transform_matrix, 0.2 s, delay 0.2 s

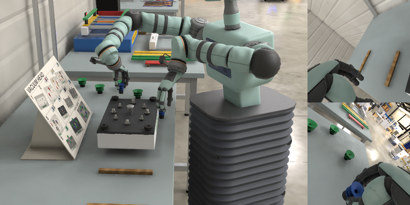R 474 -183 131, 0 -1 -100, -85 -52 0, 20, tips 12 23 104, 20 56 104, 5 56 104. L 472 291 217, 0 0 -100, -77 -64 0, 38, tips 13 -14 105, 20 -65 106, 5 -65 105. Base. Camera 1005 1497 750, -35 -86 -37, -93 38 0
right matrix: 0.521 -0.853 0.005 0.474 -0.853 -0.521 -0.006 -0.183 0.007 -0.001 -1.000 0.131; gripper: 0.020; thumb: 0.012 0.023 0.104; index: 0.020 0.056 0.104; middle: 0.005 0.056 0.104
left matrix: 0.638 -0.770 -0.001 0.472 -0.770 -0.638 0.003 0.291 -0.002 -0.001 -1.000 0.217; gripper: 0.038; thumb: 0.013 -0.014 0.105; index: 0.020 -0.065 0.106; middle: 0.005 -0.065 0.105
base: 0.000 0.000 0.000

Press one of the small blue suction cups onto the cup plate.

right matrix: 0.420 -0.907 0.000 0.463 -0.907 -0.420 -0.003 -0.088 0.002 0.001 -1.000 0.158; gripper: 0.004; thumb: 0.013 0.033 0.102; index: 0.019 0.052 0.104; middle: 0.005 0.051 0.103
left matrix: 0.638 -0.770 -0.001 0.472 -0.770 -0.638 0.003 0.291 -0.003 -0.001 -1.000 0.218
